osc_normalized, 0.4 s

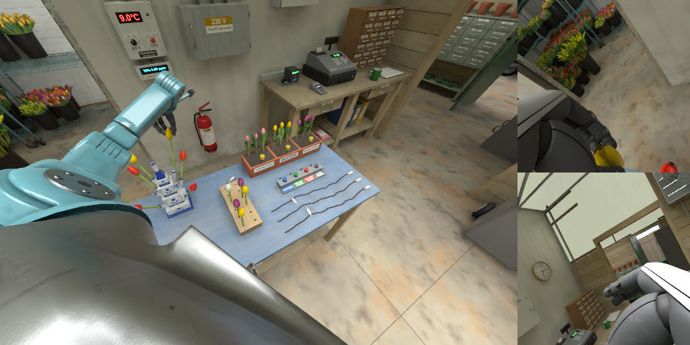R 435 -153 855, 57 79 -22, 81 -51 28, 96, tips 15 -12 123, 21 106 124, 4 106 125. L 366 680 358, -1 0 -100, 26 -96 0, 20, tips 15 -29 124, 21 -62 125, 4 -65 125. Base. Head 34 49. Camera 83 44 777, 55 37 -75, 56 -83 0

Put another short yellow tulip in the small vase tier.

[0.000, 0.000, 0.000, 0.000, 0.000, 0.000, -1.00, 0.000, 0.000, 0.000, 0.000, 0.000, 0.000, 0.000, 0.000, 0.000, -0.035, 0.018, -0.052, -0.003, 0.016, 0.016, 0.90, 0.006, -0.008, 0.000, 0.000, 0.000, 0.000, 0.000, 0.000, 0.000, 0.000, 0.000, 0.000, 0.000, 0.000]
